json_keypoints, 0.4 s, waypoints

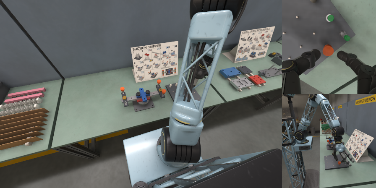R 463 -411 80, 4 -4 -100, 68 -73 5, 38, tips 0 -32 175, 30 122 159, 0 30 178, -30 122 159. Base. Head -17 54. Camera 10 182 755, 56 -17 -81, -29 -96 0
{"arm": {"points": [458.3, -406.5, 199.4, 443.0, -389.8, 78.0, 482.6, -432.6, 81.1], "thumb": [0.0, -32.1, 175.4], "index": [30.3, 122.4, 159.1], "middle": [0.0, 29.6, 178.0], "ring": [-30.3, 122.4, 159.1]}, "base": [0.0, 0.0, 0.000], "head": [-0.296, 0.941]}

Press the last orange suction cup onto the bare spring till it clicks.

{"arm": {"points": [458.5, -406.4, 168.6, 446.3, -393.1, 47.5, 479.4, -428.9, 50.1], "thumb": [0.0, -28.1, 175.4], "index": [30.3, 124.4, 157.1], "middle": [0.0, 23.7, 178.0], "ring": [-30.3, 124.9, 156.7]}, "base": [-0.1, 0.1, 0.000]}
